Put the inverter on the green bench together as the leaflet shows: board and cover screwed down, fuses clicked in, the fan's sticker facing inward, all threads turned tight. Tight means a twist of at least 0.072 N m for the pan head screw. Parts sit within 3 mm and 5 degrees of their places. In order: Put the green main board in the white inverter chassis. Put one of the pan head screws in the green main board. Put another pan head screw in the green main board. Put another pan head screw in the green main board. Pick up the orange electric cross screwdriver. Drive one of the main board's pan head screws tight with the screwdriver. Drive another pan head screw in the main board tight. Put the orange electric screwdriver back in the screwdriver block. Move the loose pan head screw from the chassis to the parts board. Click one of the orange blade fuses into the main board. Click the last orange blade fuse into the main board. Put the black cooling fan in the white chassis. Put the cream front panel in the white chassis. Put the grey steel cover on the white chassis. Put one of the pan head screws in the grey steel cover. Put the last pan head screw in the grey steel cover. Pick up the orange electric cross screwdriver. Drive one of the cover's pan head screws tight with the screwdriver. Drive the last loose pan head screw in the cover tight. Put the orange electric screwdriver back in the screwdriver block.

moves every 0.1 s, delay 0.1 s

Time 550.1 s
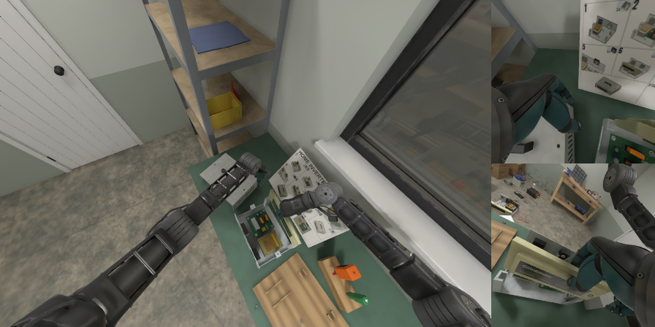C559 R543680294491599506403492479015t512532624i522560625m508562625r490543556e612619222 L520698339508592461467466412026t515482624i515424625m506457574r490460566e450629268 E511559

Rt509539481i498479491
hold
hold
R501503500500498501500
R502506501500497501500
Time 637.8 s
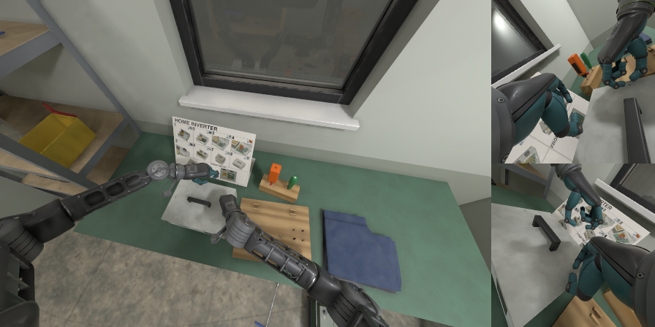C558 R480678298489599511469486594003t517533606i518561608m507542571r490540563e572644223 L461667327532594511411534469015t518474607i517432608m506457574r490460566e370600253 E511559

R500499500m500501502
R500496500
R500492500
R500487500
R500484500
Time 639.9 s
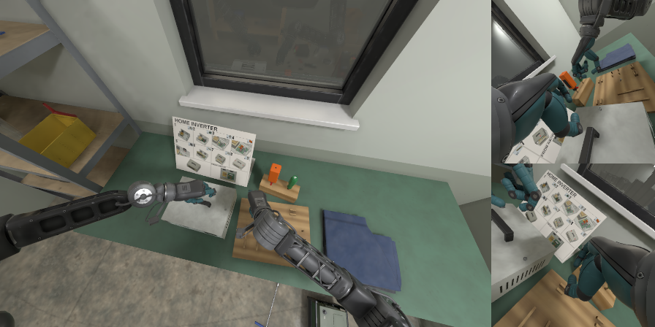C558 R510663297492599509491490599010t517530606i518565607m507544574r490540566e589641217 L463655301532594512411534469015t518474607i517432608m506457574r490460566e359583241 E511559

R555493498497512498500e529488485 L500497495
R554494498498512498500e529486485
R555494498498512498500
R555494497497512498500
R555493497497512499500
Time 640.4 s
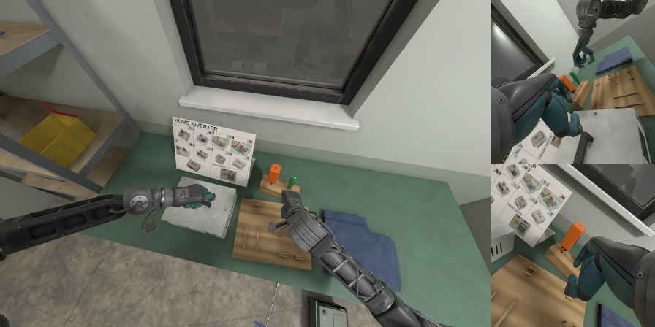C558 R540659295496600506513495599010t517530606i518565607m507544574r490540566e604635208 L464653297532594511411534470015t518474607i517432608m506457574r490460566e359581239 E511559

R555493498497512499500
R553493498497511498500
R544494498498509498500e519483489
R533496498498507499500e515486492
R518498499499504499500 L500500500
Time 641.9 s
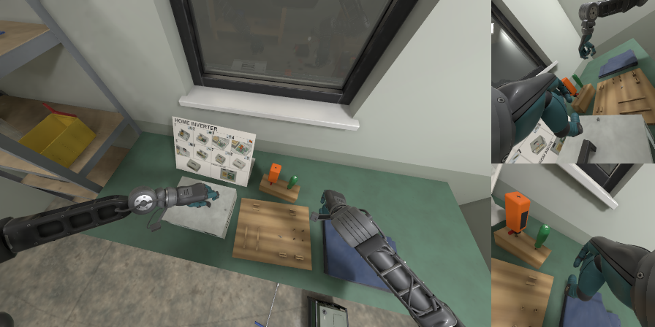C558 R573655294500600501536499593010t517530606i518565607m507544574r490540566e618624198 L469653299538592514414540469015t518474607i517432608m506457574r490460566e360585241 E511559

L532500512505495488500
L535500513505493487500
L536501514505490487500e518531513
L537502515505488488500e522534513
L536505516503487490500e526538511
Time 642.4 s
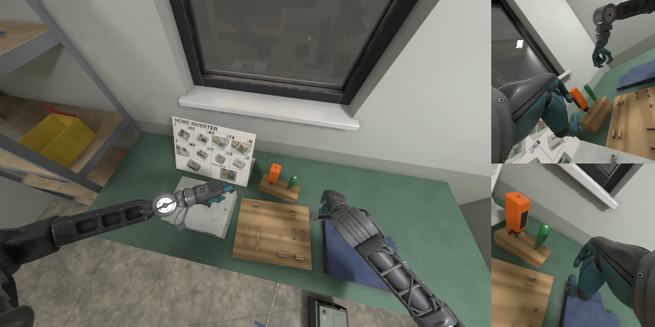C558 R573655294500600500536499593010t517530606i518565607m507544574r490540566e618624198 L486652306554580526428560465015t518474607i517432608m506457574r490460566e367600247 E511559

L535510514501485492500e529541508
L534514512500483494500e532541505
L533519509498482497500e536541502
L532523504496481500500e539540498
L530527499493482503500e541539495
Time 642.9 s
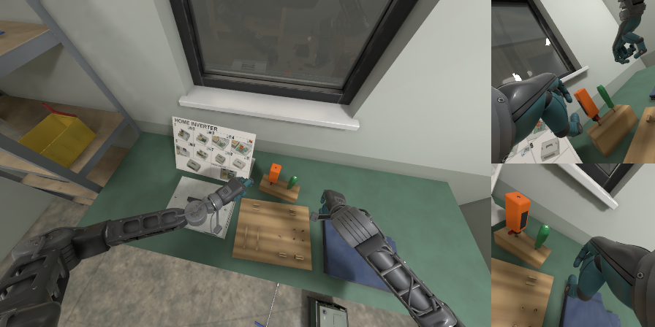C558 R573655294500600501536499593010t517530606i518565607m507544574r490540566e618624198 L505658314554572543449569449015t518474607i517432608m506457574r490460566e383621251 E511559

L529531492491484505500e542536492
L528533485489486508500e543533490
L527533478487488510500e544529488
L527531472485491512500e543525486
L526528467484494513500e542521485
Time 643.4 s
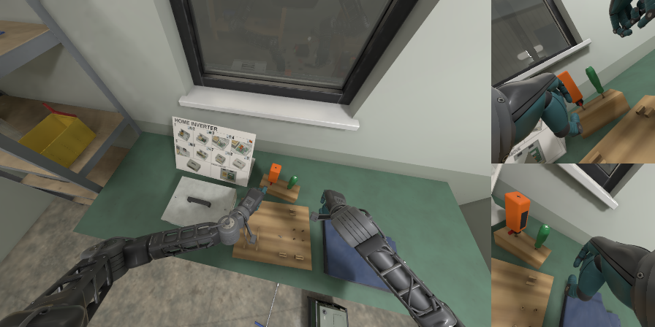C558 R573655294500600500536499593010t517530606i518565607m507544574r490540566e618624198 L519675309533585542460553425015t518474607i517432608m506457574r490460566e405639247 E511559

L524525464484496513500e540517485
L522521462485498512500e537514485
L521516462486500511500e533511486
L518512464487502510500e529508487
L515508468489503508500e524505488
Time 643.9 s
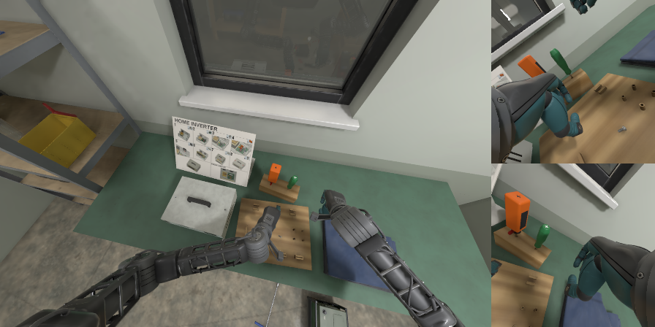C558 R573655294500600500536500593010t517530606i518565607m507544574r490540566e618624198 L531689289511598517457520412015t518474607i517432608m506457574r490460566e426648239 E511559

L512506474491503507500e520503490
L509503480493502505500e515502493
L506502487495502503500e510502496
L502501493497501502500
L500500498
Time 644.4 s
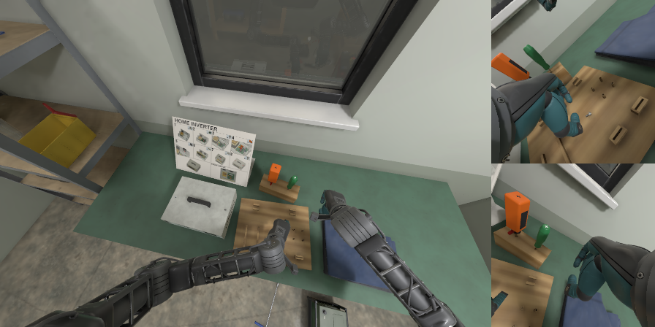C558 R573655294500600500536499593010t517530606i518565607m507544574r490540566e618624198 L537692275501600501452501412015t518474607i517432608m506457574r490460566e435650235 E511559

hold
hold
hold
L504518495500507499500
L508534490501513499500
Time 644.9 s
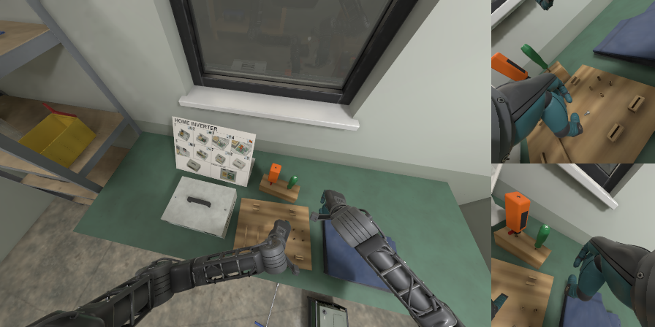C558 R573655294500600501536499593010t517530606i518565607m507544574r490540566e618624198 L538692274500600500451500413015t518474607i517432608m506457574r490460566e436650235 E511559

L505527491501510500500
L502510497
hold
hold
hold
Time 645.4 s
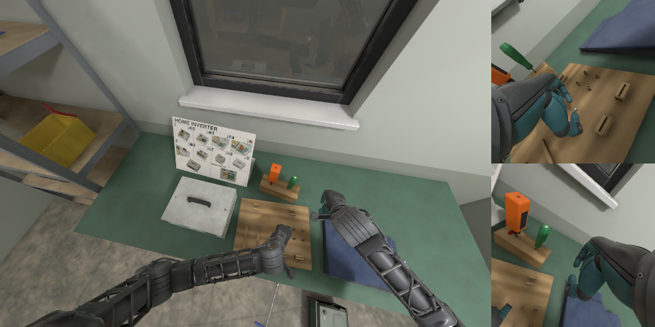C558 R573655294500600501536499593010t517530606i518565607m507544574r490540566e618624198 L539701272500600501442501419015t518474607i517432608m506457574r490460566e435650235 E511559

Lt500495499i501505500
L500502501t500494498i501505498m500500499
L500504503500499500500t500496500i500504500m500500501
L500504504500498500500t500495498i500505498m500500499r500500499
L500504504500498500500t500500501i500500501m500500501r500500501
L500504503500498500500t500498498i501505498m500500499r500500499
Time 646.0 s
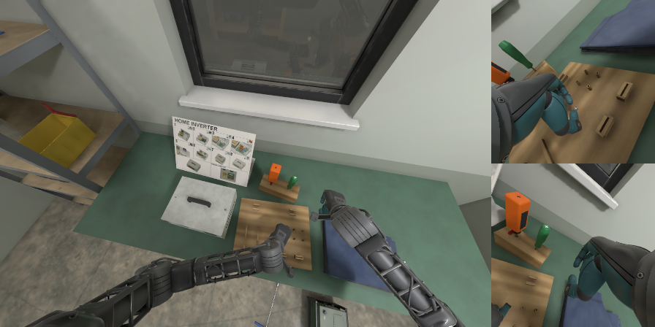C558 R573655294500600501536499593010t517530606i518565607m507544574r490540566e618624198 L539702273500600501443501418006t518468606i518437607m506457574r490460566e435650235 E511559

L500504504500498500500t500502501i500498501m500500501r500500501
L500504504500498500500
L500504504500498500500
L499505504
L499505502500499500500
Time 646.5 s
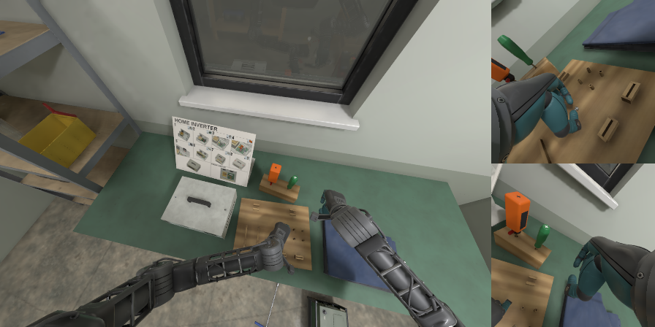C558 R573655294500600501536499593010t517530606i518565607m507544574r490540566e618624198 L539705275500600500446501416007t518469606i518437607m507457574r490460566e436650234 E511559

L500504501
L501504500
L500504500
L499504500
L499504500
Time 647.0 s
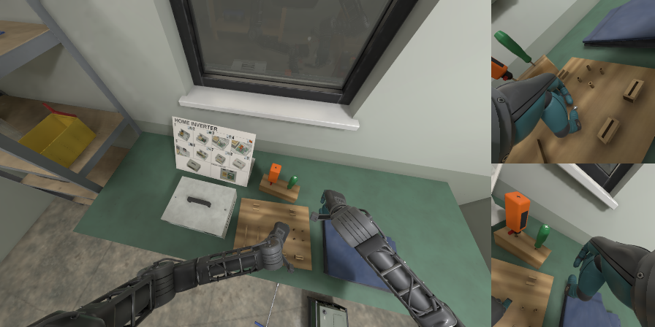C558 R573655294500600501536499593010t517530606i518565607m507544574r490540566e618624198 L539707276500600501446501416007t518469606i518437607m506457574r490460566e437650234 E511559

L500504500
L500500500
hold
L500500500
hold
Li499500501
hold
Lt500498501i500502501
Lt500495500i501505500
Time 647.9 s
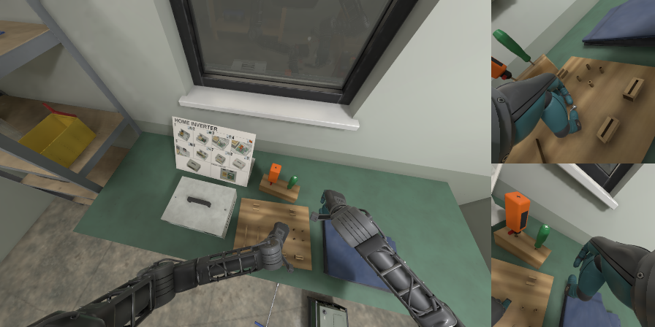C558 R573655294500600501536499593010t517530606i518565607m507544574r490540566e618624198 L539708275500600501446501416007t518469606i518437608m507457574r490460566e437650234 E511559

hold
Li501505500
Li500505500
L500501500t500499500i500505500
Lt500503500i500505500
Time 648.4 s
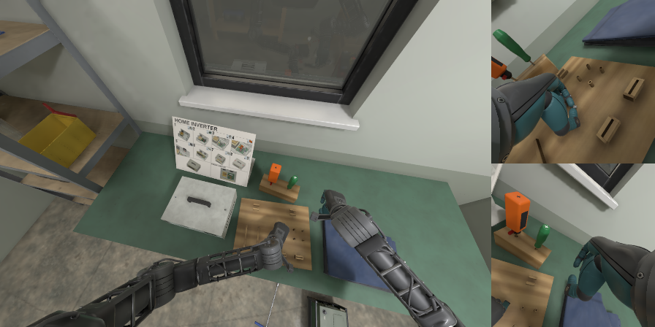C558 R573655294500600501536499593010t517530606i518565607m507544574r490540566e618624198 L539708276500600501446501416000t518464606i519445608m507457574r490460566e437650234 E511559

Lt500501500i500501500
Lt500497499i500502499m500500498r500499498
Lt500495498i500502498m500500497r500500497
Lm500500497r500500497
Li500503499m500500497r500500497
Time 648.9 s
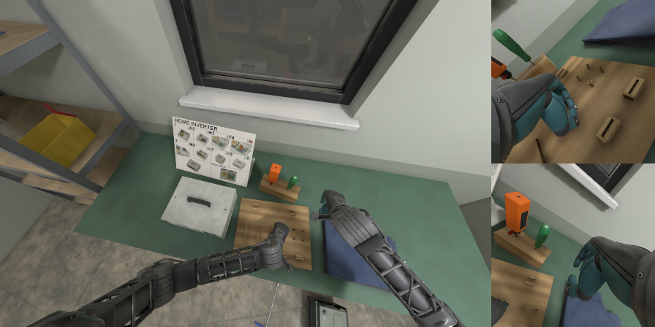C558 R573655294500600501536499593010t517530606i518565607m507544574r490540566e618624198 L539708276500600501446501416000t517463606i519448607m507457573r490459565e437650234 E511559

Lm500500497r500500497
Lm500500497r500500497
Lm500500497r500500497
Lm500500497
L500498500m500500497r500499498
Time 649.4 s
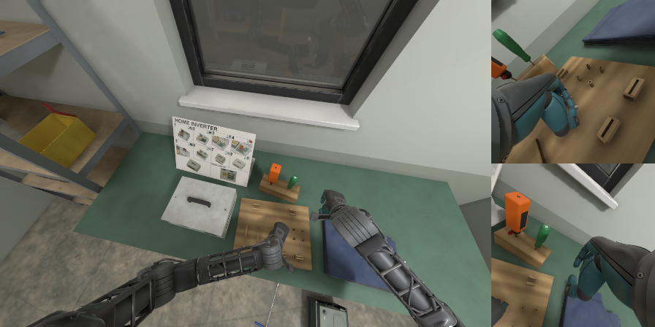C558 R573655294500600501536499593010t517530606i518565607m507544574r490540566e618624198 L539708276500600501446501416000t517462605i519448607m507456567r490460559e437650234 E511559

L500494500m500499498
L500490500
L500488500t501497500i501503499m500499499r500499499
L500487500
L500487500
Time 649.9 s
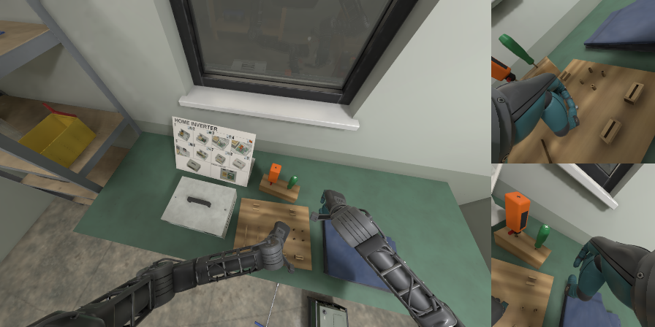C558 R573655294500600501536499593010t517530606i518565607m507544574r490540566e618624198 L539703275500600500446501416000t518462606i519449607m507455565r490458557e437650234 E511559

L500491500t500497499i500504498
L500496500
hold
hold
hold
L498499503501498497500
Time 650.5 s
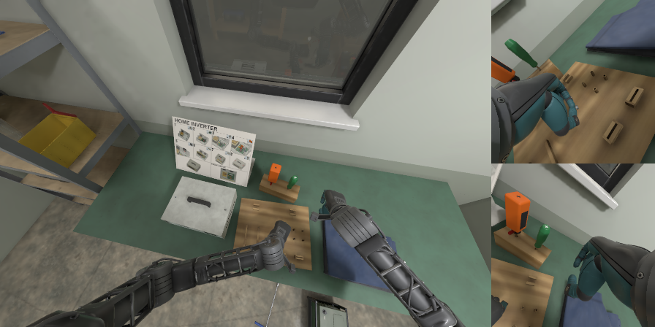C558 R573655294500600501536499593010t517530606i518565607m507544574r490540566e618624198 L539700275500600500446500416000t517462606i519449608m507455564r490458557e436650234 E511559

L496497506502495493500
L493496508503492490500
L491495510504490487500
L491494511504490486500
L491494510505490486500
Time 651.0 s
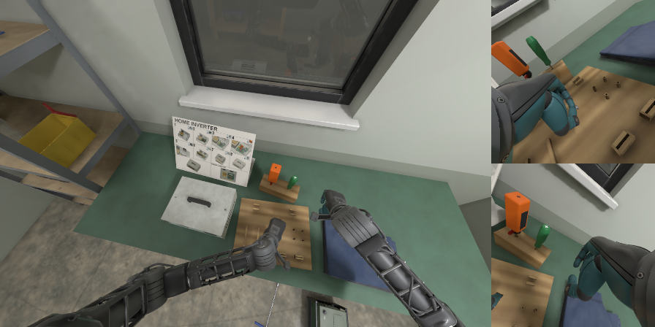C558 R573655294500600501536499593010t517530606i518565607m507544574r490540566e618624198 L537698280516598507458513410000t517462606i519449608m507455564r490458557e431651231 E511559

L491494511505489486500e487501486
L491495511504489486500e489501486
L491495511504489486500e491501484
R499501500 L492495510505489486500
R492504501499502503500 L492495511505489487500
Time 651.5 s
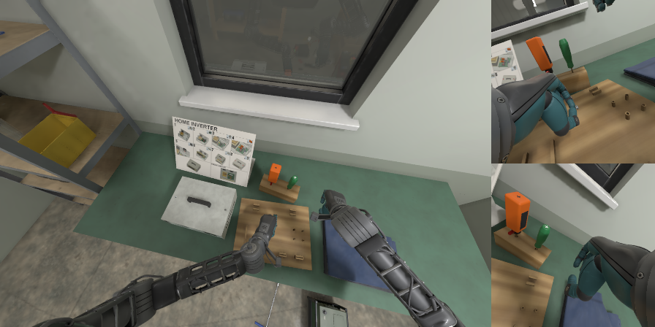C558 R573655294500600501536499593010t517530606i518565607m507544574r490540566e618624198 L533695286538590520482528406000t517462606i519449608m507455564r490458557e424651223 E511559

R483508503498505506500 L492496511505489487500
R473511506498508509500 L491496512505489486500
R466514507498509511500 L491496511505489486500
R463516507497509512500 L492495510505489486500
R463517507497510512500 L492495510504490486500e502500492
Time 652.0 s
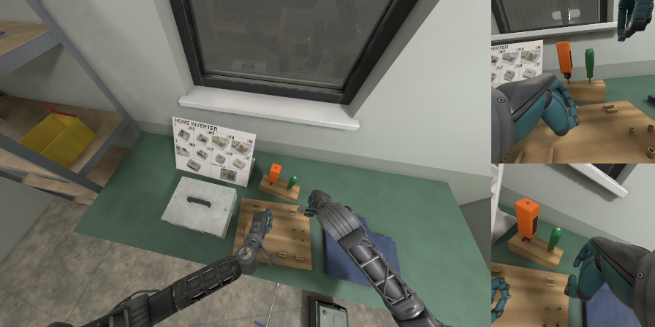C558 R559661296485599498546509589010t517530606i518565607m507544574r490540566e610632203 L529692292553576537509538408000t517462606i519449608m507455564r490458557e424652213 E511559

R464517506497510512500 L492495510504490486500e499500501
R463517506497510512500 L492495511505489486500e499500508
R464517506497510513500 L493496511505489486500e502501507
R464517507497510513500 L493495511505489486500t501497499i501505497
R464517506497510512500 L493496510504489486500
